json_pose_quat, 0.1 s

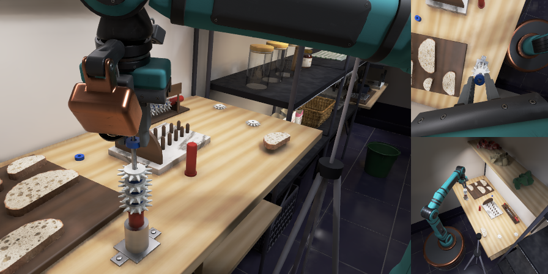R 552 188 220, 6 -17 -98, -95 -31 0, 23. Base. Camera 287 556 430, 34 -84 -42, -92 -40 6
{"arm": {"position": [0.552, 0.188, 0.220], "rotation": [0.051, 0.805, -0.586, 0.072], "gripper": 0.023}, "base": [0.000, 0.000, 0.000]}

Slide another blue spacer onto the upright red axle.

{"arm": {"position": [0.552, 0.189, 0.208], "gripper": 0.000}}
